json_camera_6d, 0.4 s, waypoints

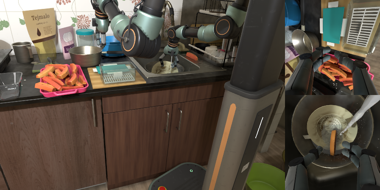R 164 -195 1338, -10 68 73, 99 4 9, 48, tips 0 -33 146, 12 32 147, -12 32 147. L -194 -241 979, -17 62 77, 30 77 -56, 9, tips 0 13 145, 12 -13 147, -12 -13 147. Base. Camera 1238, 3 -89 -46
{"right": {"position": [0.164, -0.195, 1.338], "rotation": [-0.032, -0.733, 0.679, 0.995, 0.044, 0.094], "gripper": 0.048, "thumb": [0.000, -0.033, 0.146], "index": [0.012, 0.032, 0.147], "middle": [-0.012, 0.032, 0.147]}, "left": {"position": [-0.194, -0.241, 0.979], "rotation": [0.939, -0.132, 0.316, 0.297, 0.774, -0.559], "gripper": 0.009, "thumb": [0.000, 0.013, 0.145], "index": [0.012, -0.013, 0.147], "middle": [-0.012, -0.013, 0.147]}, "base": [0.000, 0.000, 0.000]}

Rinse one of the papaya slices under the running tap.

{"right": {"position": [0.159, -0.190, 1.337], "rotation": [0.035, -0.713, 0.700, 0.999, 0.044, -0.005], "gripper": 0.048, "thumb": [0.000, -0.033, 0.145], "index": [0.012, 0.032, 0.147], "middle": [-0.012, 0.032, 0.147]}, "left": {"position": [-0.194, -0.241, 0.979], "rotation": [0.939, -0.131, 0.316, 0.297, 0.774, -0.559], "gripper": 0.009, "thumb": [0.000, 0.013, 0.145], "index": [0.012, -0.012, 0.147], "middle": [-0.012, -0.012, 0.147]}, "base": [0.000, 0.000, 0.000]}
